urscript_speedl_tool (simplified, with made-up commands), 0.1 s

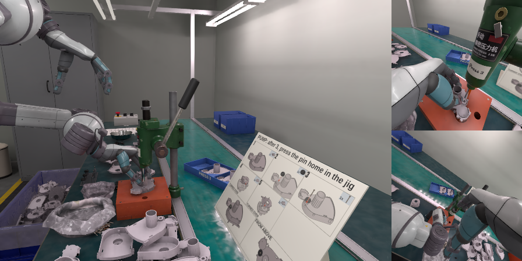R -351 59 801, 0 100 0, 96 0 27, 119, tips 21 -14 152, 30 130 154, 6 130 155. L -189 378 848, 59 78 -24, -38 1 -93, 20, tips 21 -37 153, 33 -76 155, 9 -77 154. Base. Camera 1231, 0 23 97, 100 -1 0

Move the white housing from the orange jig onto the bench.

right: speedl(in_tool([0.000, 0.000, 0.000, 0.00, 0.00, 0.00]), a=5)
right: rq_move(0)
right: set_thumb([0.000, 0.000, 0.000])
right: set_index([0.000, 0.000, 0.000])
right: set_middle([0.000, 0.000, 0.000])
left: speedl(in_tool([0.021, 0.000, -0.034, 0.00, 0.00, 0.00]), a=5)
left: rq_move(245)
left: set_thumb([0.000, 0.000, 0.000])
left: set_index([0.000, 0.000, 0.000])
left: set_middle([0.000, 0.000, 0.000])
set_base([0.000, 0.000, 0.00])
